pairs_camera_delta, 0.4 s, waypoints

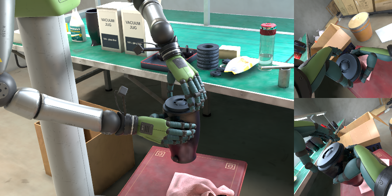R 98 74 1127, 74 -7 67, 66 27 -70, 96, tips 15 -12 123, 21 110 122, 3 109 123, -13 107 122, -28 100 104. L 106 11 1103, 9 91 41, -51 -31 80, 96, tips 15 16 121, 21 -110 122, 4 -110 124, -12 -110 120, -28 -108 100. Camera 1244, -7 -90 -42

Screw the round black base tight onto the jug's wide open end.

R: position x=+0 y=-1 z=+0 rotation rx=+0.0 ry=+0.1 rz=-0.1 grip=-4 thumb thumb_x=-2 thumb_y=+28 thumb_z=+2 index index_x=-1 index_y=-26 index_z=+6 middle middle_x=+1 middle_y=-11 middle_z=+1 ring ring_x=+1 ring_y=-12 ring_z=+2 | L: position x=+2 y=-1 z=+1 rotation rx=-4.2 ry=-44.5 rz=-21.4 thumb thumb_x=+0 thumb_y=+2 thumb_z=-1 index index_x=+1 index_y=-1 index_z=+0 middle middle_x=+0 middle_y=-1 middle_z=+0 ring ring_x=+0 ring_y=+1 ring_z=+0 little little_x=+0 little_y=+0 little_z=+0
